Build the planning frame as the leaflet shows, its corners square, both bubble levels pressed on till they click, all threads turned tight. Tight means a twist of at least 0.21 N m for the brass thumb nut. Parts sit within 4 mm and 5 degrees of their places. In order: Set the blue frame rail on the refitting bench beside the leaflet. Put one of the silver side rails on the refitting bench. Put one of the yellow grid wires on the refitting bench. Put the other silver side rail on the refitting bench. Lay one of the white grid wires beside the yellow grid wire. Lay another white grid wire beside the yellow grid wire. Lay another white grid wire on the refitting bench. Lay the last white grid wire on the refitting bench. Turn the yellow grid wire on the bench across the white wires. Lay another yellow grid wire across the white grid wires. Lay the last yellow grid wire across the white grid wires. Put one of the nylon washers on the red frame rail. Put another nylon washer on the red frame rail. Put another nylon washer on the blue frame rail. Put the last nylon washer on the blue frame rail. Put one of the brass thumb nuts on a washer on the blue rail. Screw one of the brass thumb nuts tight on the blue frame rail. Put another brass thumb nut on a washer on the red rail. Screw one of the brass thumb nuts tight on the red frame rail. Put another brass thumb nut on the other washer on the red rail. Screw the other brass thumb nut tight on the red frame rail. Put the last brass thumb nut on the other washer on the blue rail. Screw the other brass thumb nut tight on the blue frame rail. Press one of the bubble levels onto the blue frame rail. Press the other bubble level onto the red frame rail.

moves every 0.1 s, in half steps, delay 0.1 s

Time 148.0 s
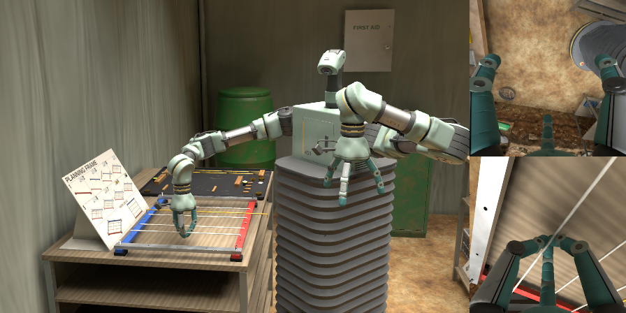C516 R452681645502600491513509599000t500494647i506504647m494504647e465619720 L573610547500600500443500582142t500582647i571459647m429459647e637579550

R501512504498500501500
R501512504
R501514504
R501512504
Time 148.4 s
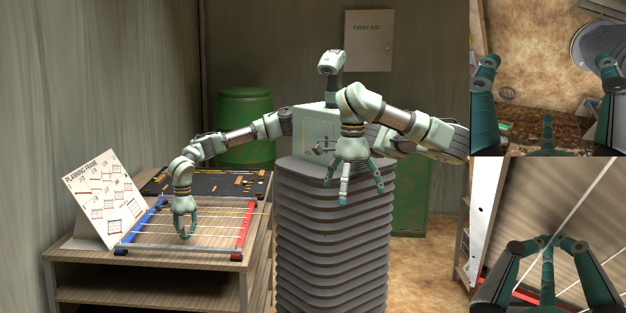C516 R452683646502599490513510599000t500494647i506504647m494504647e466620721 L573610547500600500443500582142t500582647i571459647m429459647e637579550

R501510504
R501508504
hold
hold
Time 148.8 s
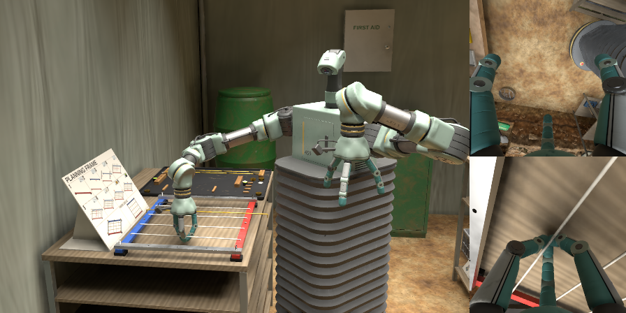C516 R452685646502599490513510599000t500494647i506504647m493504647e466622721 L573610547500600500443500582142t500582647i571459647m429459647e637579550

hold
hold
Rt500505497i494496496m506496496
R501498504t500498499i501500498m499500498
Rt500490500i508504500m493504500
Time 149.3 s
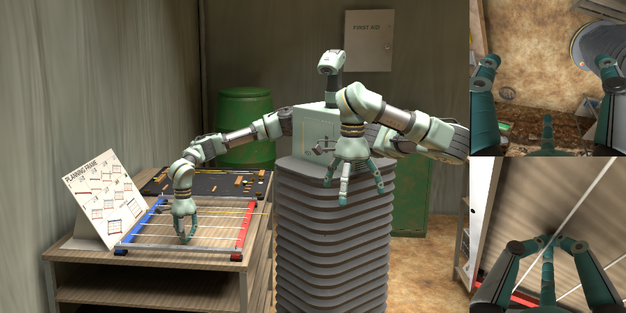C516 R452685646502599490513510599000t500493647i507504646m493504646e466622721 L573610547500600500443500582142t500582647i571459647m429459647e637579550

Rt500488500i510505500m490505500
hold
hold
Rm498501501
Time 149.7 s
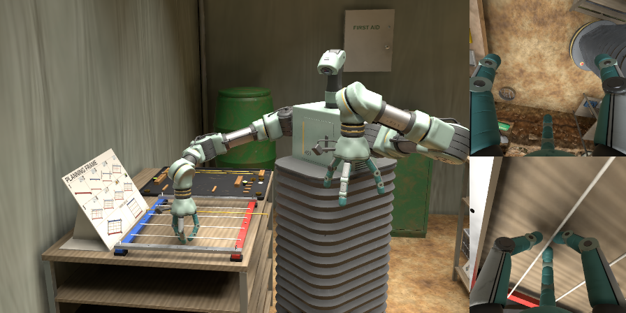C516 R452685646501599490513510599020t500482647i515509646m484509646e466622721 L573610547500600500443500582142t500582647i571459647m429459647e637579550

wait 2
R501498504
R502498506
hold
R500490506
R500476506
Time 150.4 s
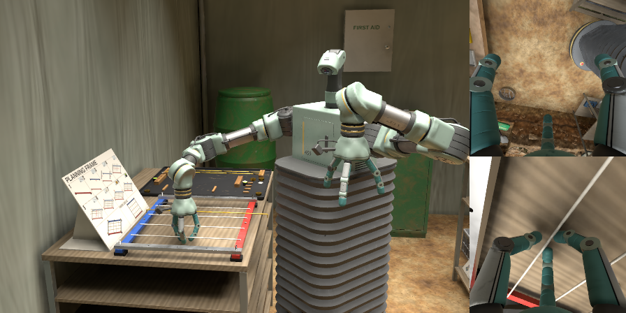C516 R452685646501599490513510599022t500481647i516509646m483509647e466622721 L573610547500600500443500582142t500582647i571459647m429459647e637579550

R500454506t500502499i498499499m503498498
R502432506t500506498i494497498m508496497
R501418504t500501499i499500499m502499499e491462499
R501416504t500503499i496498498m504498498
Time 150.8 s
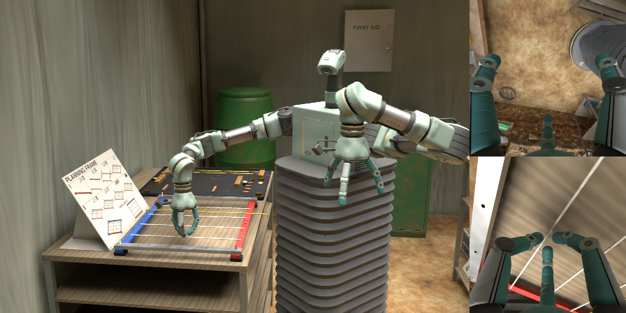C516 R452678647501599490513510599014t500485645i513508645m488507645e465619722 L573610547500600500443500582142t500582647i571459647m429459647e637579550

R501432502t500499501i501500501m499501501
R501458504t500503499i497498499m503498499
Rt500503498i496497498m504498498
Rt500498501i502501502m497502502
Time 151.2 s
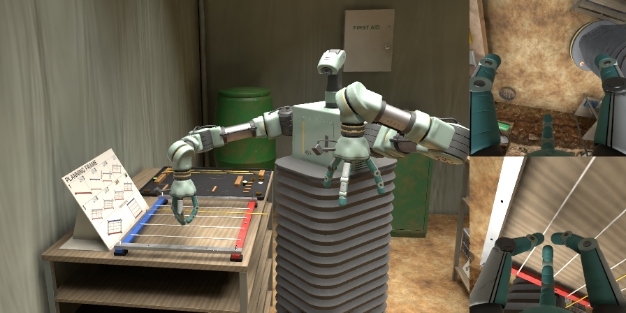C516 R452668647501599490513510599011t500486645i512507645m489506645e464613722 L573610547500600500443500582142t500582647i571459647m429459647e637579550

hold
hold
B499501499
R501498502 B493505494
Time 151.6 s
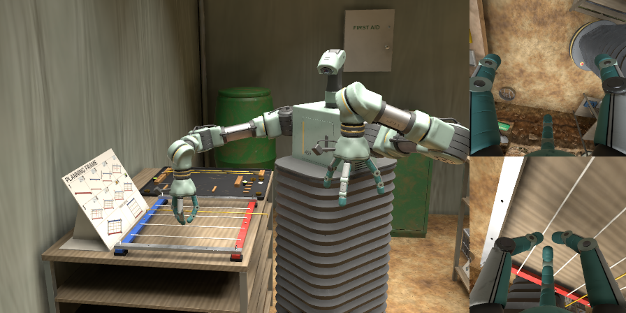C516 R452668647502599490513510599017t500483646i514508647m486508647e464613723 L573610547500600500443500582142t500582647i571459647m429459647e637579550

B481514485
B468525475
B459533467
B455536464
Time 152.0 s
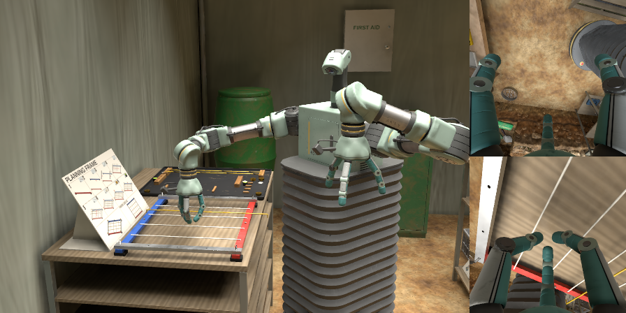C516 R460669654502599490518510598017t500483646i514508647m485509647e474613727 L575609548501600500447500585142t500582647i571459647m429459647e641579548

B456535465
B462530470
B473521478
B487510489
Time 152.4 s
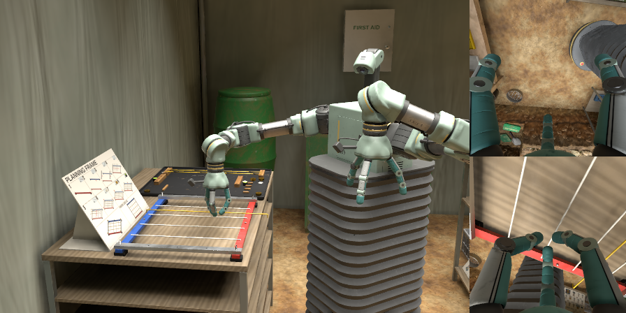C516 R481667664499599490527510596017t500483646i514508647m485509647e500613736 L587609547499600500456499590142t500582647i571459647m429459647e649579542

hold
hold
hold
hold
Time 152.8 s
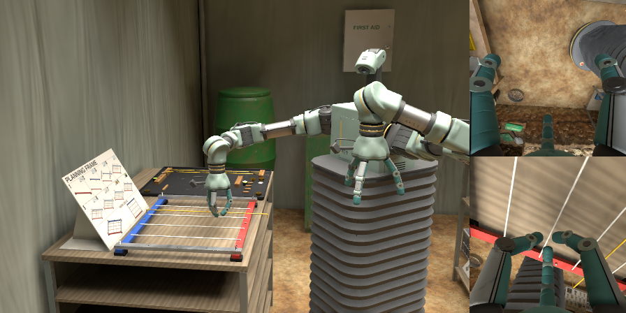C516 R480669665500599490528510595017t500483646i514508647m485509647e505613737 L584610548501600500457500590142t500582647i571459647m429459647e649578541

hold
hold
hold
hold
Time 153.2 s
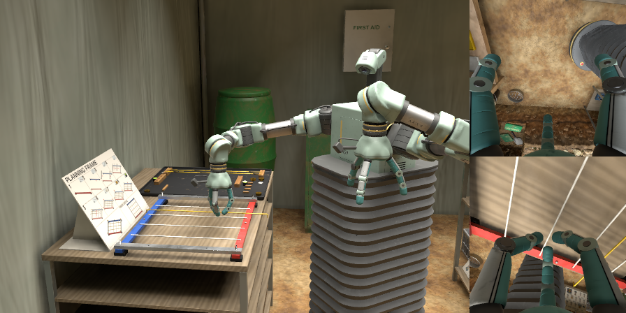C516 R482668665500599490528510595017t500483646i514508647m485509647e505613738 L587609548500600500456500590142t500582647i571459647m429459647e651579541

hold
hold
hold
hold
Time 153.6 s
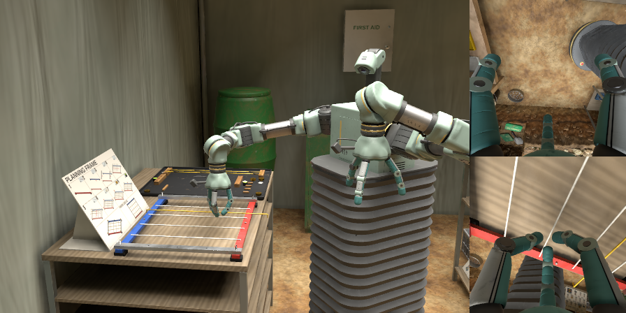C516 R482668665500599490528510595017t500483646i514508647m485509647e505613738 L586610548500600500457500590142t500582647i571459647m429459647e650579541

R492498528502498499500
R481498557504494501500
R466498597506490500500
R458498623507488502500
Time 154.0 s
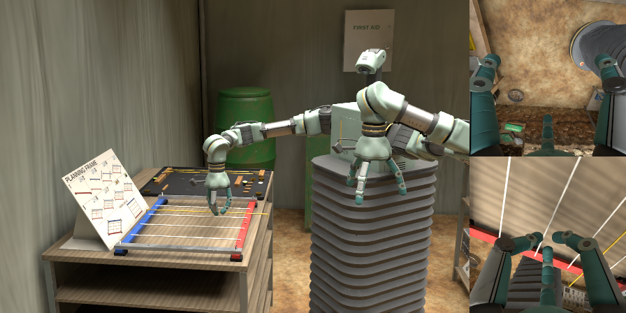C516 R480668669500600491527508596017t500483646i514508647m485509647e505612740 L586610548500600500457500590142t500582647i571459647m429459647e650579541

R451498642509486501500
R449500649511486501500
R453508639511486501500
R459518620509488501500
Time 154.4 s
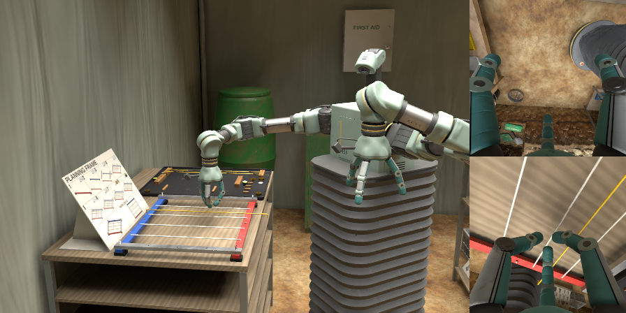C516 R472668692500600496519504598017t500483646i514508647m485509647e508609753 L586609548500600500457500590142t500582647i571459647m429459647e650579541

R470528590506490500500
R482534561504494501500
R491526532
hold
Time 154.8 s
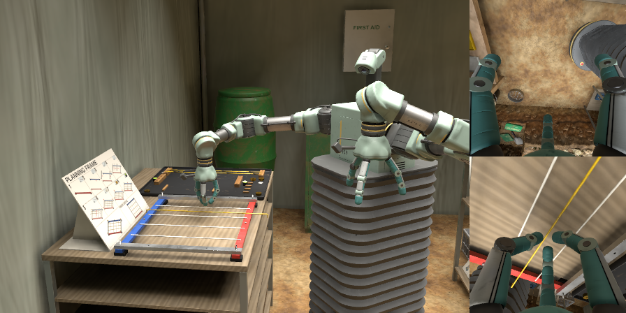C516 R467673706500600500514500599017t500483646i514508647m485509647e511608762 L586609548500600500457500590142t500582647i571459647m429459647e650579541

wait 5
R502498499
hold
hold
hold
R502506499
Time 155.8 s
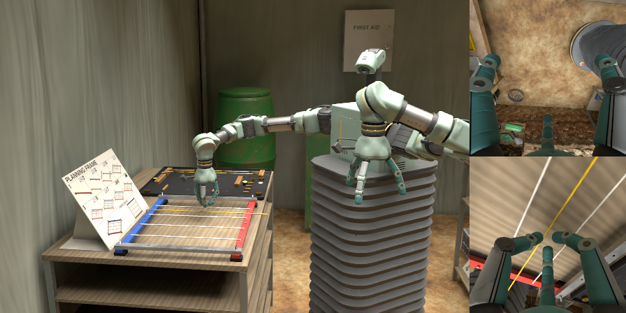C516 R467674707500600500514500599017t500483646i514508647m485509647e511609762 L586610548500600500457500590142t500582647i571459647m429459647e650579541

R500514500
R500524500
R501530502500502500500
R501534502
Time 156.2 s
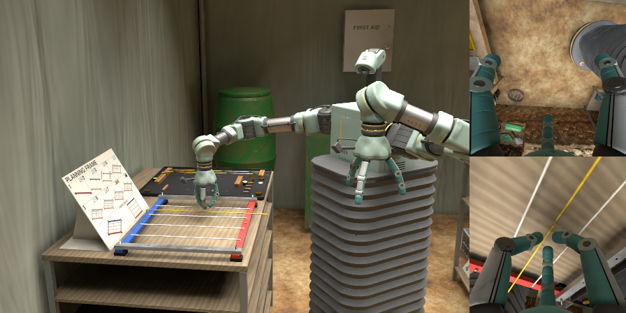C516 R467677707500600500514500599017t500483646i514508647m485509647e511610762 L586610548500600500457500590142t500582647i571459647m429459647e650579541

R501534502
R501530502
R501524502
hold
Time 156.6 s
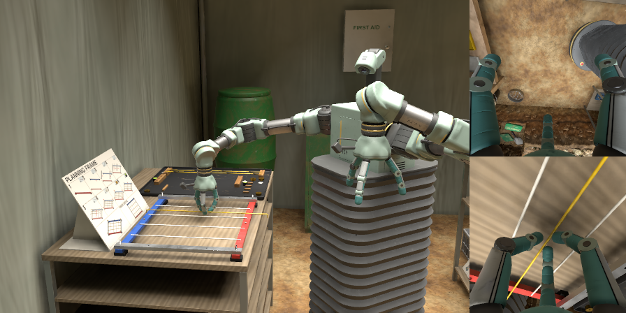C516 R467683707500600500515500599017t500483646i514508647m485509647e511613761 L586610548500600500457500590142t500582647i571459647m429459647e650579541

hold
R503500501
Rt500504500i496498500m504497500
Ri495497500m505497500
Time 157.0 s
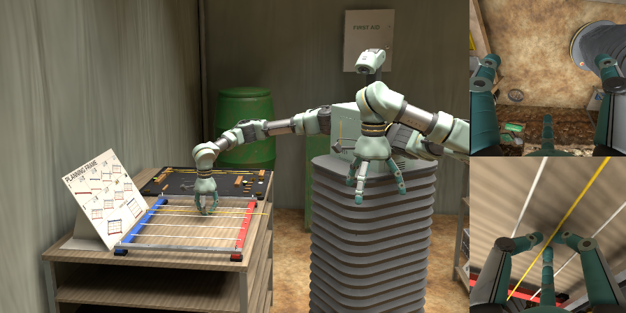C516 R467684707500600500515500599017t500483646i514508647m485509647e511614761 L586610548500600500457500590142t500582647i571459647m429459647e650579541

Rt500505500
Rt500505500i495497499m505497499
Rt500504500i495497499m505497499
Rt500505500i495497500m505497500
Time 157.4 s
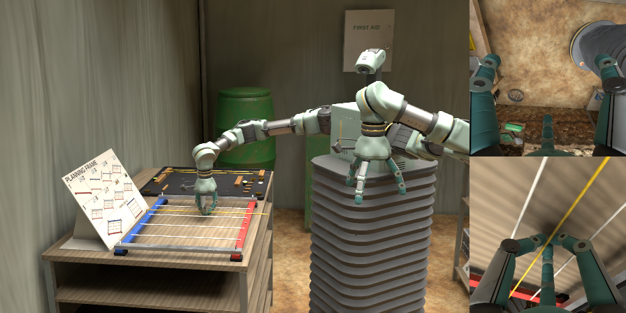C516 R467684707500600500515500599004t500490647i509505647m491505647e511614761 L586610548500600500457500590142t500582647i571459647m429459647e650579541

Rt500499500i496498500m504498500
Rt500502499i497499498m503499498
Rt500506497i493496495m506496495
Rt500507497i493496495m507496495
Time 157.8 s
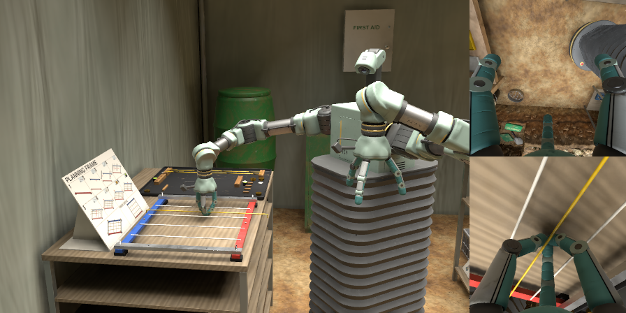C516 R467684707500600500515500599001t500490647i507504647m493504647e511614761 L586610548500600500457500590142t500582647i571459647m429459647e650579541

R501496502t500507497i492496496m508496496
R501490502i493496496m507496496
R501484502
R503472501
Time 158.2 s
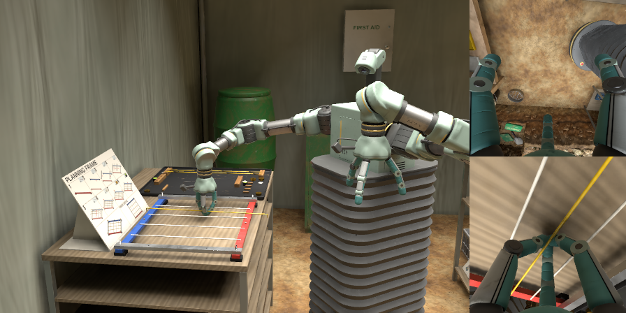C516 R467684707500600500515500599000t500493646i506503646m494503646e511614761 L586610548500600500457500590142t500582647i571459647m429459647e650579541

R503460501
R503444501
R503434501
R503430501
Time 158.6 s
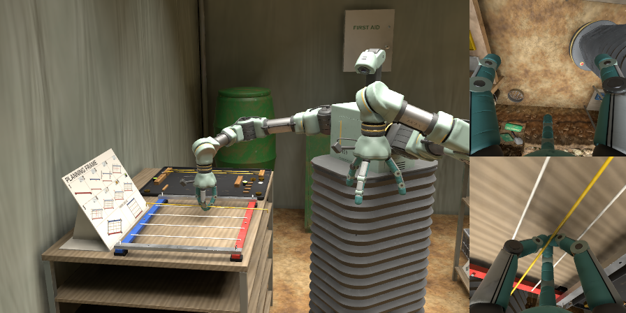C516 R467676707500600500515500599000t500493646i506503646m494503646e511610762 L586610548500600500457500590142t500582647i571459647m429459647e650579541

R503436501
R503456501
hold
R501490502
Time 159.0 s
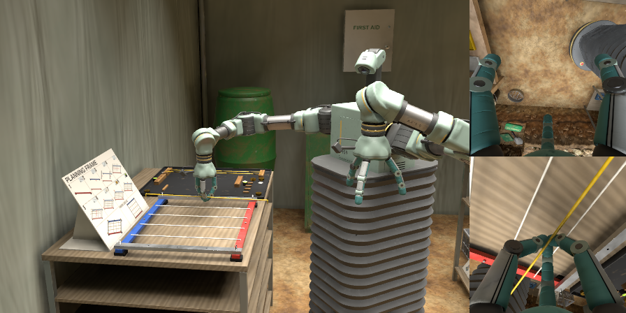C516 R467669707500600500515500599000t500493646i506503646m494503646e511606763 L586609548500600500457500590142t500582647i571459647m429459647e650579541

hold
hold
hold
R506496494500512500500
R512496484498526501500
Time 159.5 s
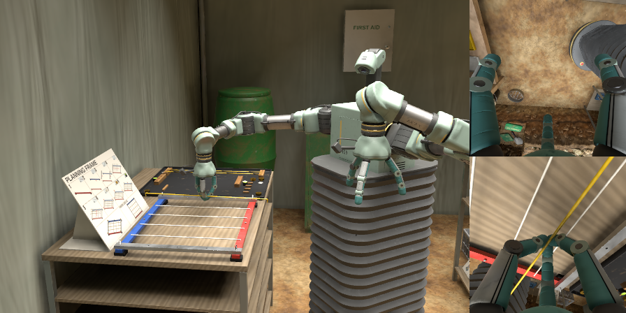C516 R467668707500600500515500599000t500493646i506503646m494503646e511605763 L586610548500600500457500590142t500582647i571459647m429459647e650579541

R519496473498544501500e494518481
R522496465498556501500
R524494458498566501500
R528494455498574501500
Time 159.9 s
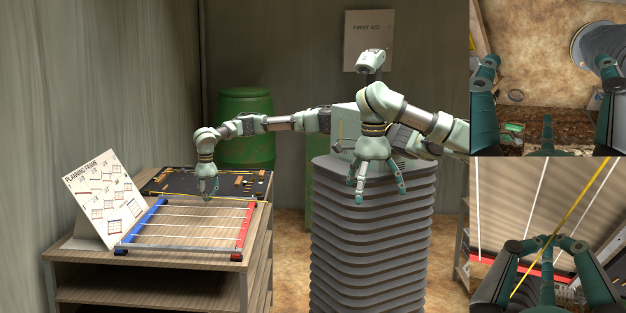C516 R469668703500600499533501594000t500493646i506503646m494503646e510607761 L586610548500600500457500590142t500582647i571459647m429459647e650579541

R528494455498576501500
R529494455498578501500
R528494455496578501500
R529494453496578501500
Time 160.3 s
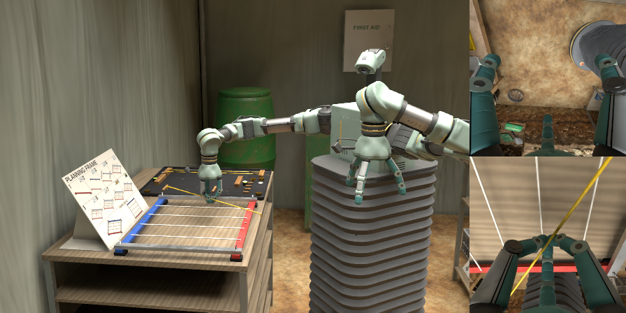C516 R473668696499600499568502573000t500493646i506503646m494503646e509610758 L586610548500600500457500590142t500582647i571459647m429459647e650579541

R529494453496578501500
R529494453498578501500
R529494453499578503500
R528498455499576503500
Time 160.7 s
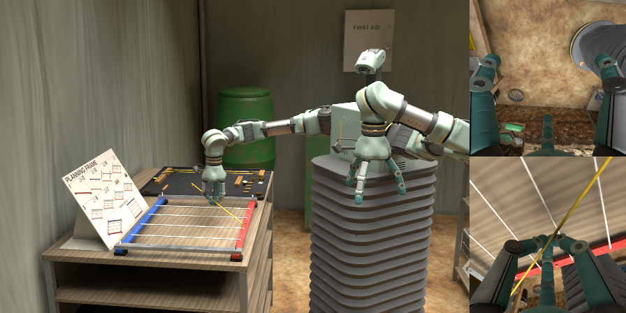C516 R477667688497600498593503537000t500493646i506503646m494503646e508613753 L586610548500600500457500590142t500582647i571459647m429459647e650579541

R525508460499568503500
R521520468498558501500
R516536478498542501500e500524475
R512546486500528500500e503522482
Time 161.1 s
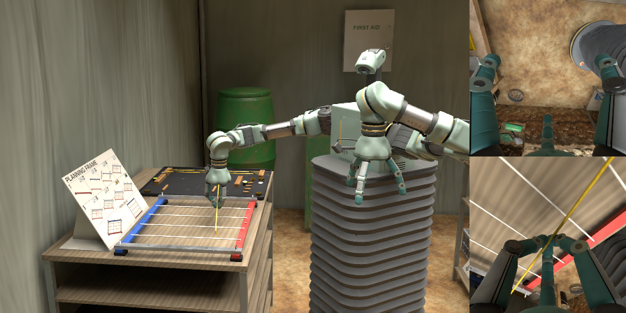C516 R481668681495600499600504499000t500493646i506503646m494503646e508617747 L586610548500600500457500590142t500582647i571459647m429459647e650579541

R506544494e503516489
R504536499500506500500e502512493
R503522501e501506497
hold
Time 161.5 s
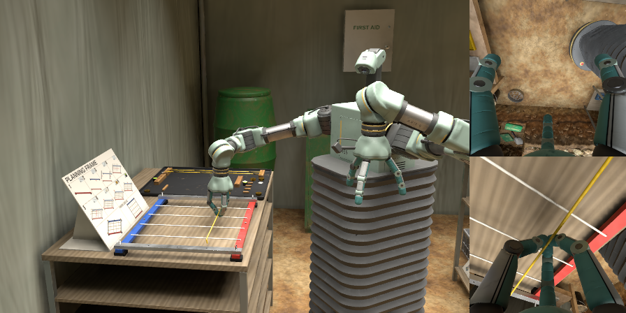C516 R482675679496600500599504487000t500493646i506503646m494503646e508620746 L586610548500600500457500590142t500582647i571459647m429459647e650579541

hold
hold
hold
hold
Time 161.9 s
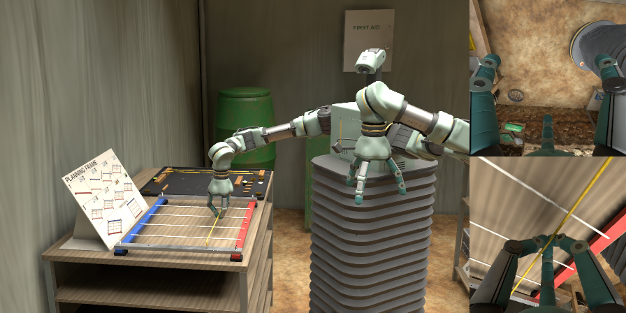C516 R482677679495600499599504486000t500493646i506503646m494503646e508620746 L586610548500600500457500590142t500582647i571459647m429459647e650579541

R499496503
hold
R499496504
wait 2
R501498502501500502500
R501500504
